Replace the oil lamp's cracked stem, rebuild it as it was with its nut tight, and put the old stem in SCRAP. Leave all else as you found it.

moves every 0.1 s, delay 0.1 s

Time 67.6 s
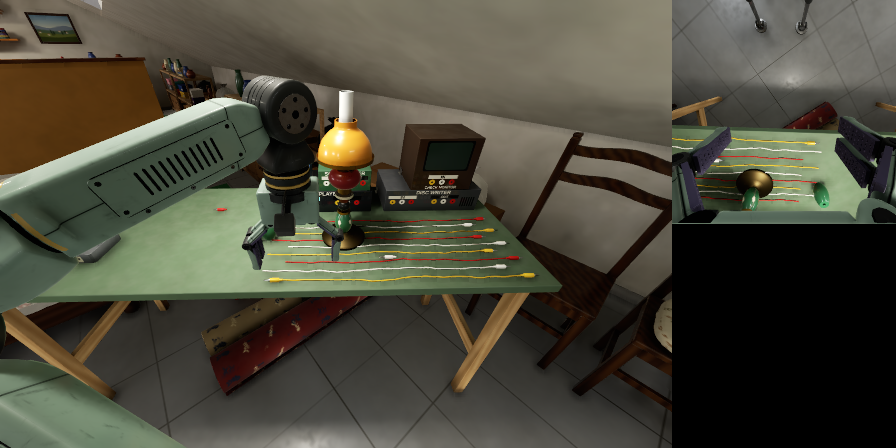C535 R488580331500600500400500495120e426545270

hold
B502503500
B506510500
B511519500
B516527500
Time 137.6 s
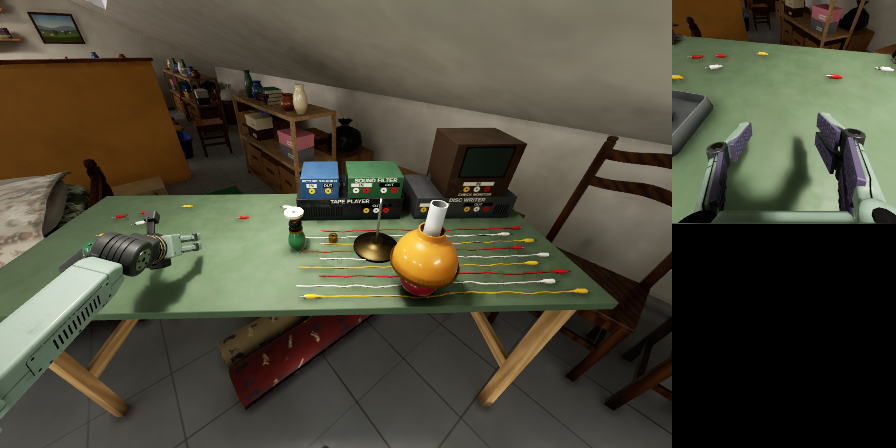C535 R399616385484557580598500520080e413582245

R563502509500519500500
R563501508500519500500e500502509
R564501506500519499500
R563501505500519499500
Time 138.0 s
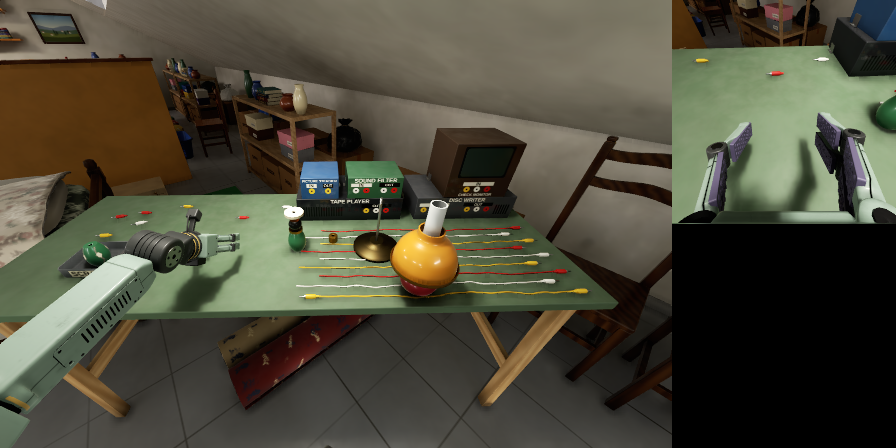C535 R426617388505557582600501493080e413584248

R563501503500520500500
R561500502500520500500
R556499500500518500500
R544499499500515500500
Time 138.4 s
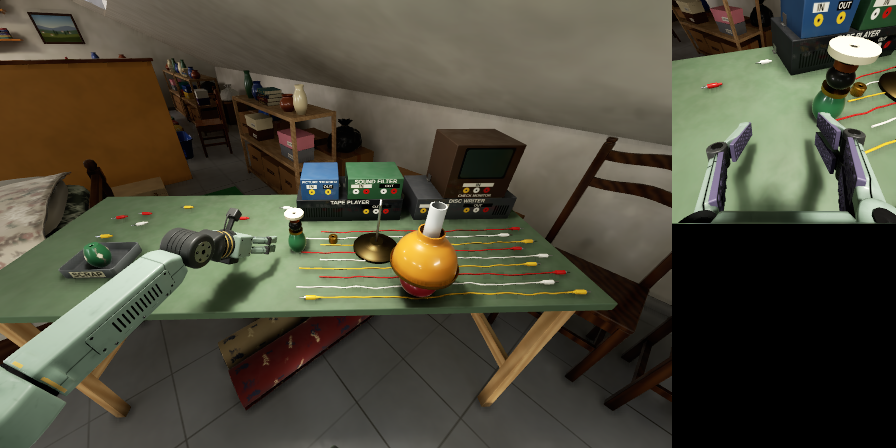C535 R452618390527557577594501466080e413587255

R532500498500511500500
R518500499500507499500
R508500499
hold
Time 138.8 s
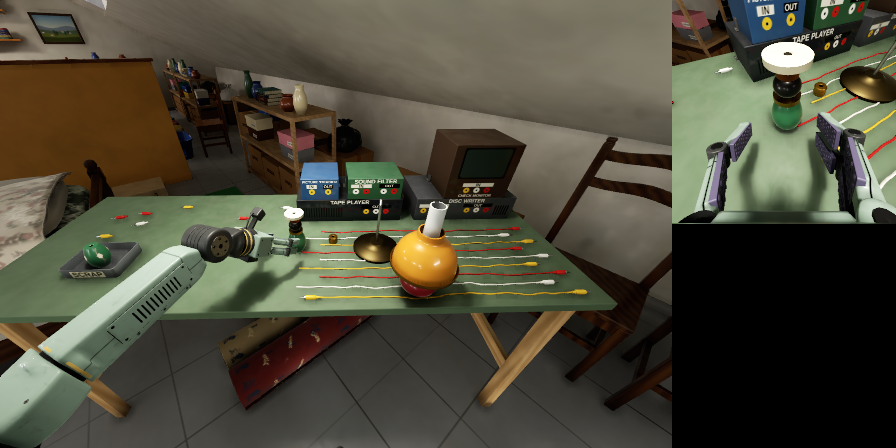C535 R466617389540557572587501451080e414589259

hold
hold
R502503505499500500493
R505508510
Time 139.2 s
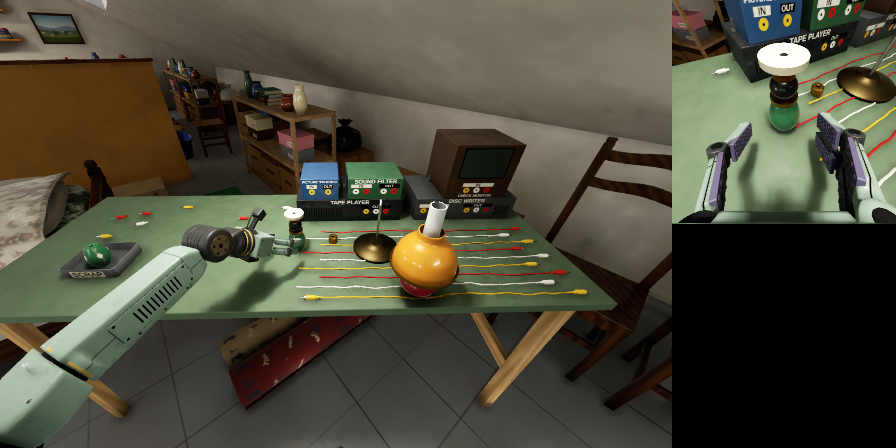C535 R467617389541557571587500450080e414590259

R508513516
R510516520
R512517521
R512517521
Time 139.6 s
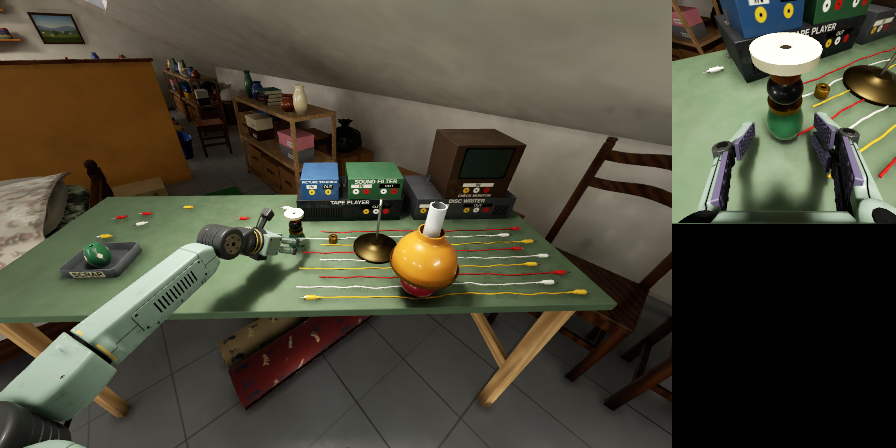C535 R470623396541558571587500450073e415591266

R509514517
R506510512
R503504507
hold
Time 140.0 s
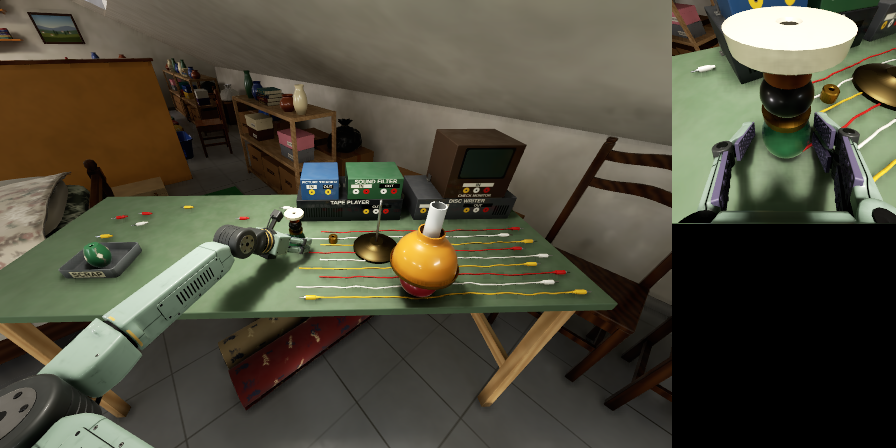C535 R474628403541558571587500450073e418593274

hold
hold
R499500500500499500477
hold
R500500500500500500500
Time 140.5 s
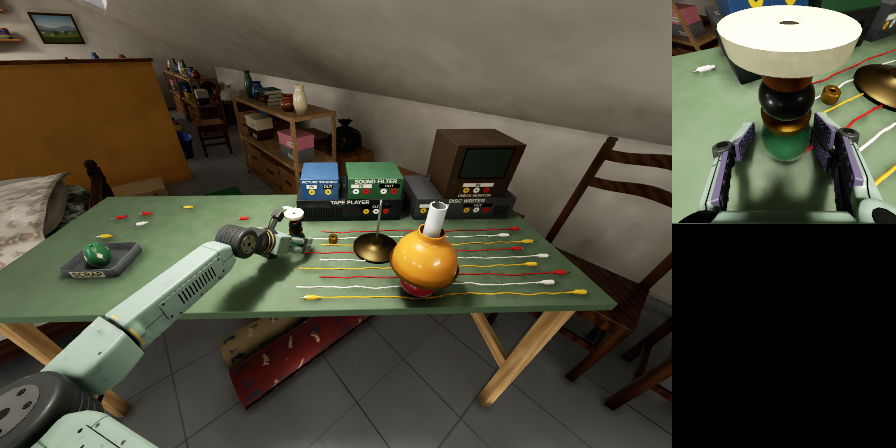C535 R474628403540558571587500451071e418593274

hold
hold
R499501500
hold
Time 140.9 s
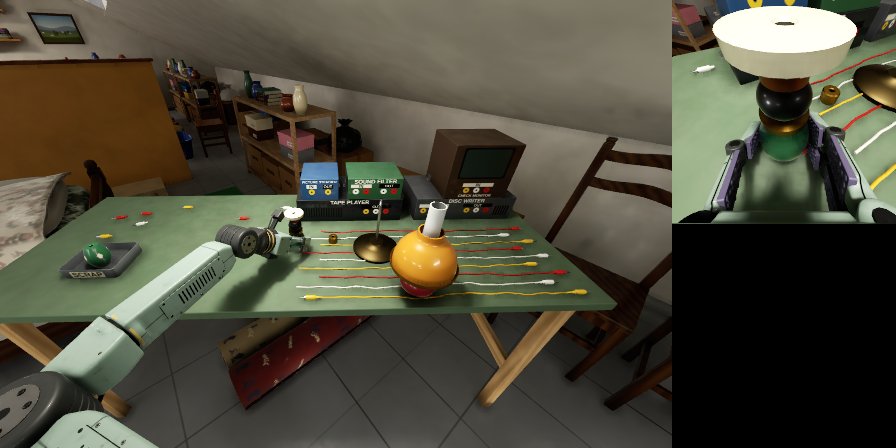C535 R474628403541558571587500451054e418593274

R499501500500500500495
R499498500
R499493500
R501483499
R504472499
R508463499501502500500
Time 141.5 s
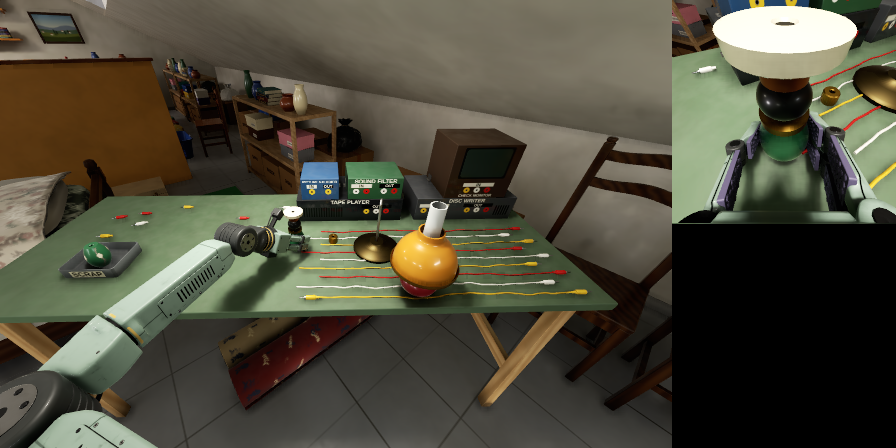C536 R474626402540558571587500451054e418592274

R513460500501503500500
R518458501501504500500
R524458500500506500500
R529461500500507500500
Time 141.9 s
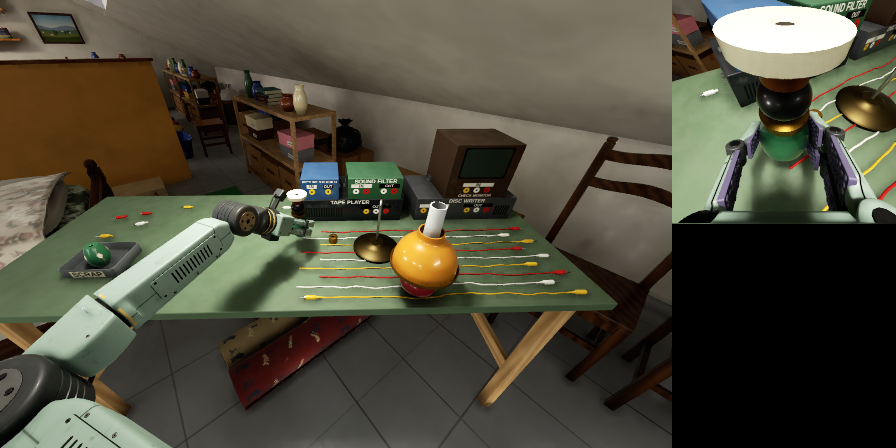C536 R479610402543557570585500448054e418584276

R532464500500507500500
R536467500501508500500
R537469501501509500500
R540470501501509499500
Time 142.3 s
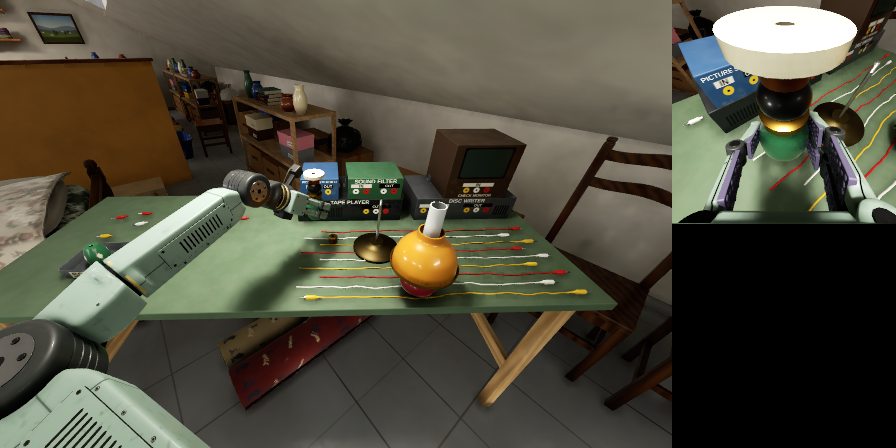C535 R492596402550558565579500439054e422577283

R539472500500509500500
R540473500500509500500
R542475500500509500500
R543482500500508499500
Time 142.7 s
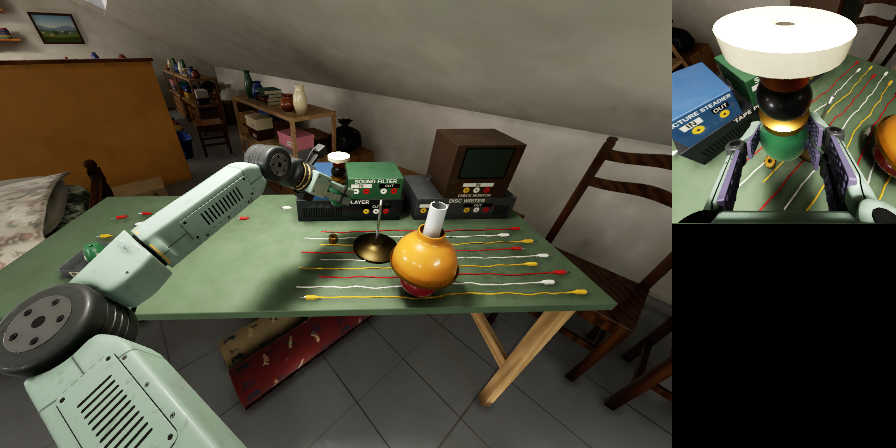C536 R509584403558558558570500429054e428572293

R544489501501507499500
R541495501501506500500
R538500500500505500500
R528502500500503499500
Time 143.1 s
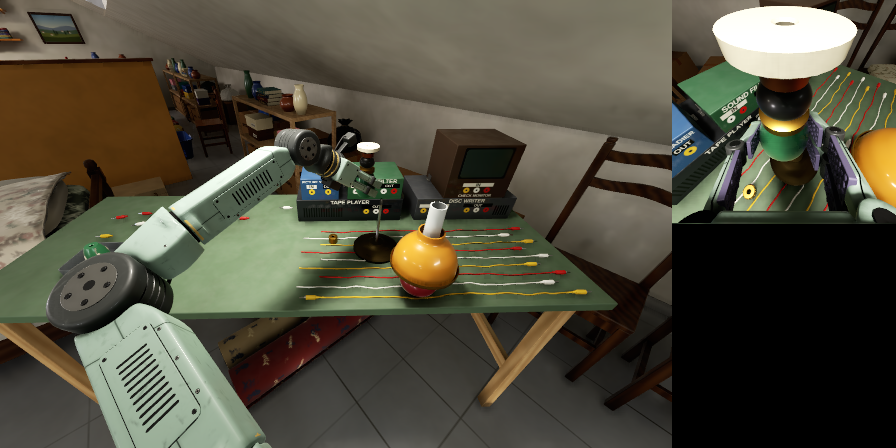C536 R527579403564558551562500422054e435569303

R519502500
R511501499501501500500
hold
hold
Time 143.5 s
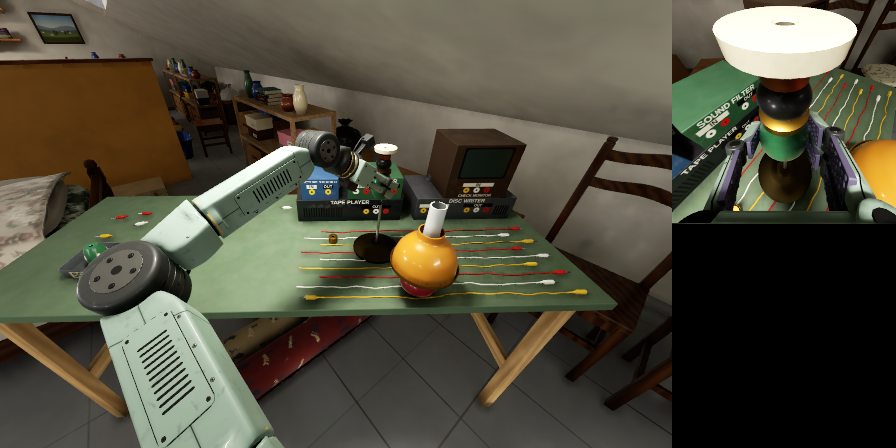C536 R536580403566557549560500420054e439569307

R499498500
hold
R500501500500500499500
R500504500
R500508500499500499500
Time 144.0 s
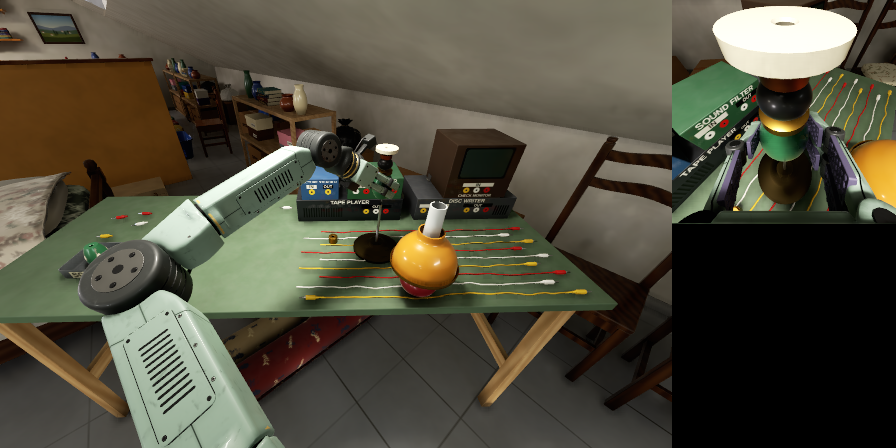C535 R537581403566557549560500420054e439569307

R500509499
R500511499
R499515500
R500521499
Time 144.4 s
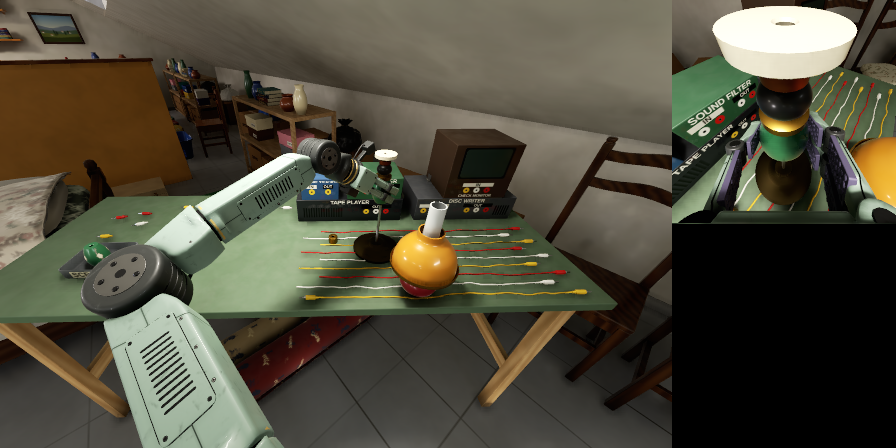C535 R537585403566557549560499420054e439572307

R500528499
R500530500
R499527500
R499523499
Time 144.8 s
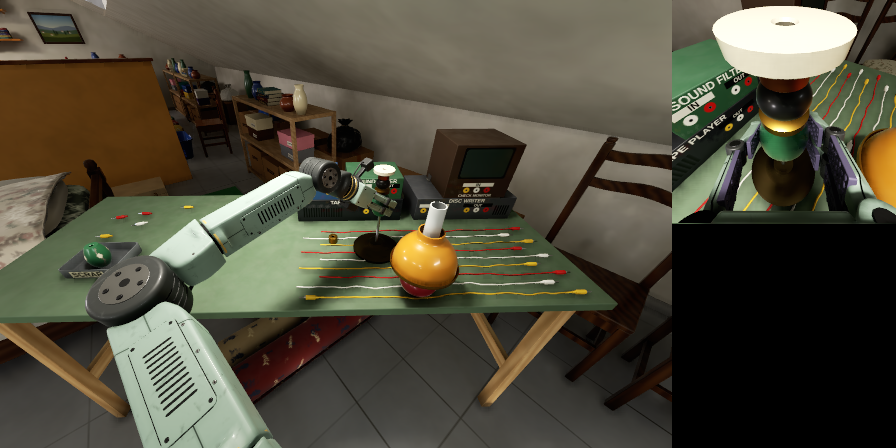C536 R537596403566557548560499420054e437577306

R499522499
R499521500
R499520500
R499519500
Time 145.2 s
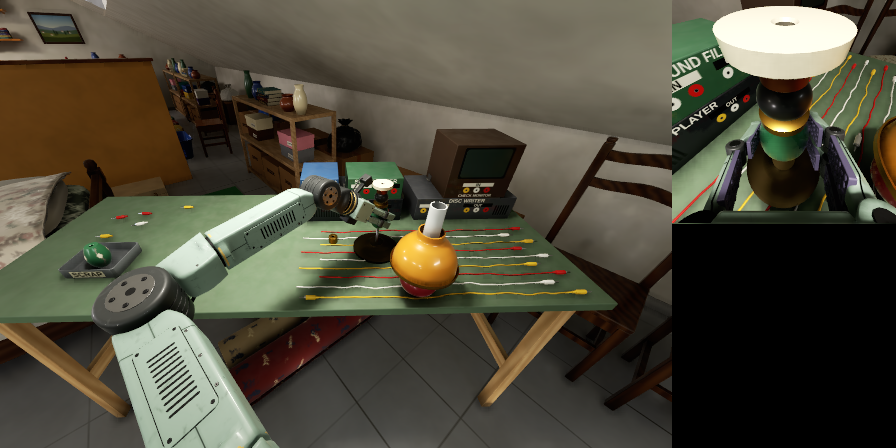C536 R537606403566557548559499420054e437582306

R499520499
R499519499
R500519500
R500515500
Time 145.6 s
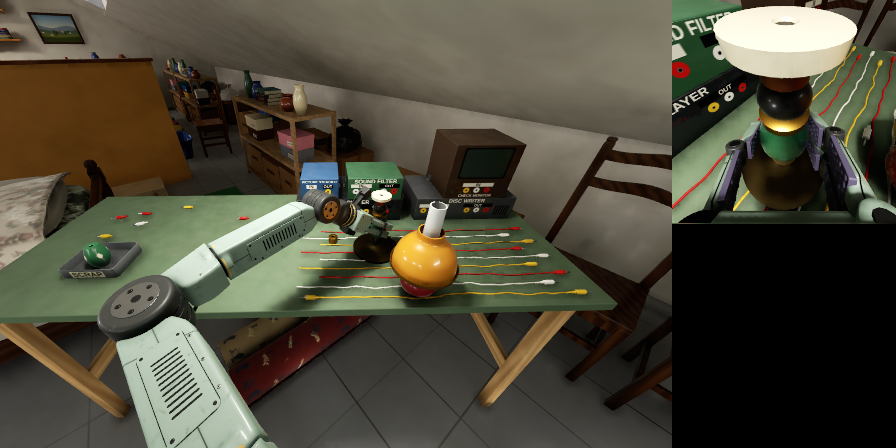C536 R537615403566557548559499420054e436586306

R499512499
R499507499
hold
hold
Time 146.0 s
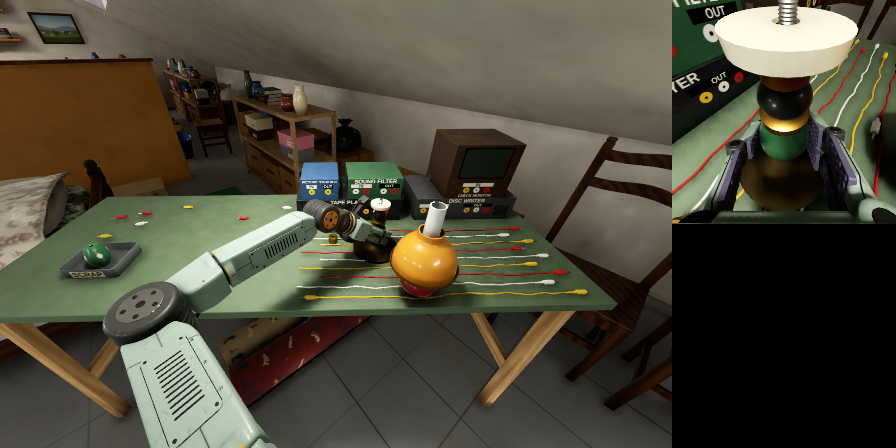C536 R537621403566557549560499420054e436589306

R500501500500500500524
hold
hold
hold
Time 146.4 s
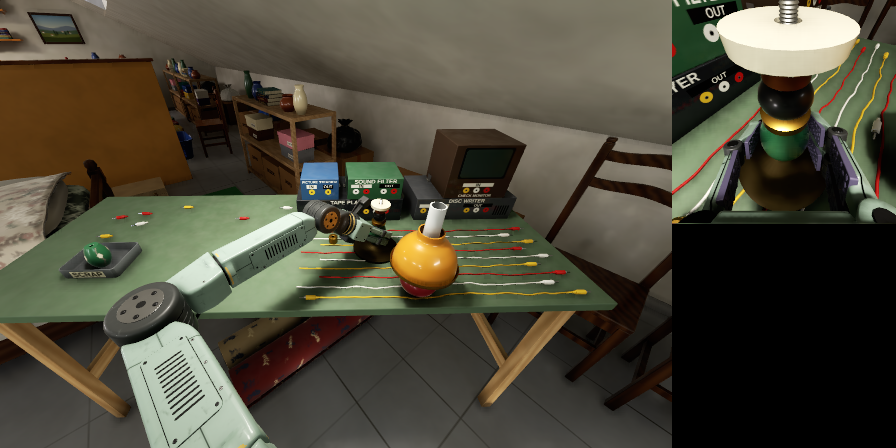C535 R537621403566557549560500420060e436589306

hold
hold
R499499499
R495495496
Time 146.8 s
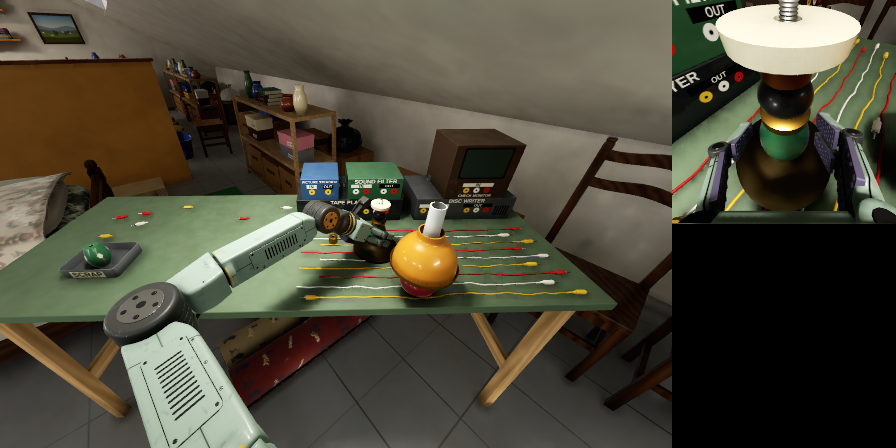C535 R537621403566557549560499420078e436589306

R489490492
R481483486
R474479482
R475479482499500501500
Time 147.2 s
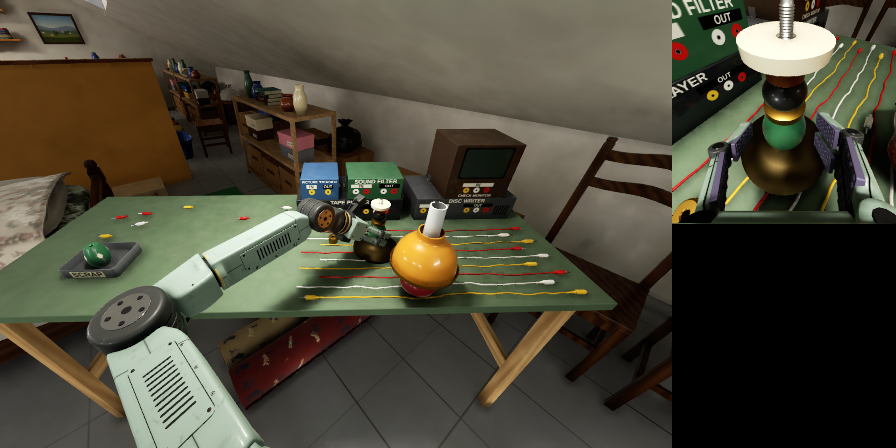C535 R532617400566557549560500420078e433588302

R479484487499500502500
R483491497496497505500
R482496506492494509500
R475499514486488515500
